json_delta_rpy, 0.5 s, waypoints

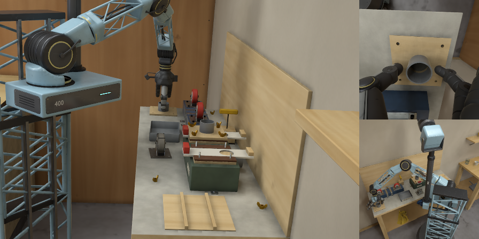R -81 801 45, 0 0 -100, -64 77 0, 71, tips 0 -48 176, 30 125 157, 0 46 178, -30 125 157. Camera 1332 -962 672, -57 77 -30, 79 61 6

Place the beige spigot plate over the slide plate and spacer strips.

{"arm": {"position": {"x": -0.1, "y": -0.3, "z": -0.6}, "grip": 0.36, "thumb": {"thumb_x": 0.0, "thumb_y": 8.8, "thumb_z": 0.0}, "index": {"index_x": 0.0, "index_y": 0.2, "index_z": -0.2}, "middle": {"middle_x": 0.0, "middle_y": -9.0, "middle_z": 0.0}}}
